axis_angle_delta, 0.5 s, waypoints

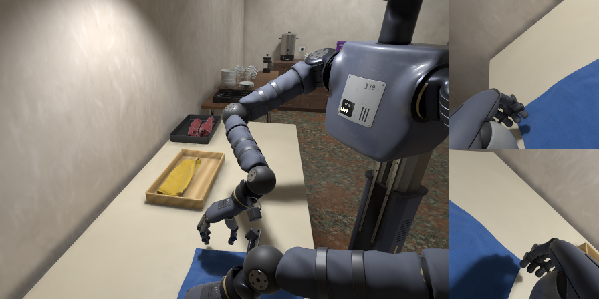R 512 -3 855, 2 -1 -100, 92 -39 2, 52, tips 15 14 125, 21 80 125, 4 80 126, -13 80 122, -28 83 109. L 610 207 855, 2 -1 -100, -91 42 -2, 52, tips 15 -13 124, 21 -80 125, 4 -80 125, -13 -81 122, -28 -83 109. Base. Camera 675 527 1409, -29 -85 -44, -94 33 -1

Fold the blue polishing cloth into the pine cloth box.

right position: -1.4 2.5 -1.8; rotation: 0.16 0.16 -0.97 3.2; gripper: 5.2; thumb: 0.0 0.1 0.0; index: 0.0 -0.1 0.0; middle: 0.0 0.0 0.0; little: 0.0 0.0 0.0
left position: -0.5 2.1 -1.9; rotation: 0.08 0.30 -0.95 2.3; gripper: 5.2; thumb: 0.0 0.0 0.0; index: 0.0 0.0 0.0; middle: 0.0 0.0 0.0; ring: 0.0 0.0 0.0; little: 0.0 0.0 0.0
base: 0.0 0.0 0.0
